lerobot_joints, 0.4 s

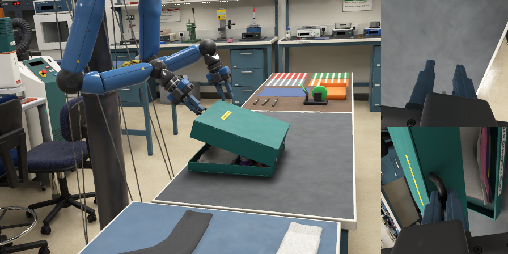R joints -41 -31 128 -32 -63 136, 363 -109 194, 72 0 -70, -70 0 -72, 10. L joints -11 -15 126 -4 -91 -80, 401 168 184, 34 0 -94, -94 0 -34, 28. Torso joints 832. Base. Camera 870 -1621 586, -33 90 -28, 94 32 -6
{"right_j1.pos": -40.7, "right_j2.pos": -31.1, "right_j3.pos": 128.4, "right_j4.pos": -31.5, "right_j5.pos": -63.4, "right_j6.pos": 136.2, "right_grip.pos": 11, "left_j1.pos": -11.2, "left_j2.pos": -15.3, "left_j3.pos": 125.9, "left_j4.pos": -3.9, "left_j5.pos": -90.9, "left_j6.pos": -79.8, "left_grip.pos": 30, "t1.pos": 831.6, "forward.pos": 0.0, "left.pos": 0.0, "turn_left.pos": 0.0}

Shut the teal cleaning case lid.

{"right_j1.pos": -46.0, "right_j2.pos": -32.9, "right_j3.pos": 119.1, "right_j4.pos": -38.1, "right_j5.pos": -57.7, "right_j6.pos": 149.0, "right_grip.pos": 8, "left_j1.pos": -11.4, "left_j2.pos": -15.1, "left_j3.pos": 125.8, "left_j4.pos": -4.0, "left_j5.pos": -91.0, "left_j6.pos": -79.6, "left_grip.pos": 30, "t1.pos": 831.6, "forward.pos": 0.0, "left.pos": -0.1, "turn_left.pos": 0.0}
